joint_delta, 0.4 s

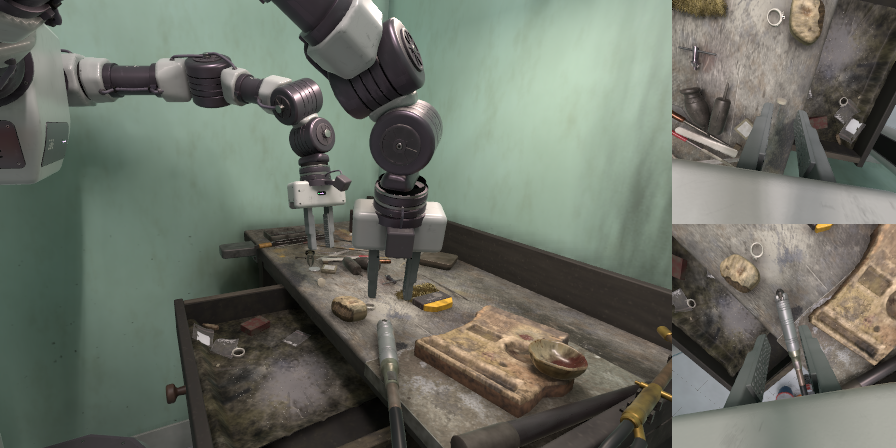R joints -58 134 20 83 -30 32 72, 559 -415 855, 13 23 -96, 86 -51 0, 38. L joints 96 -17 -113 48 -61 25 -108, 569 -161 842, 1 -24 -97, -100 0 -1, 28. Torso joints 656. Camera 272 -798 1076, 45 86 -25, 89 -45 3

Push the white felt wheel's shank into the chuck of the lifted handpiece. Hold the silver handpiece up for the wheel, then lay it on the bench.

R515501495504494506501500 L511501506504493505502500 T455
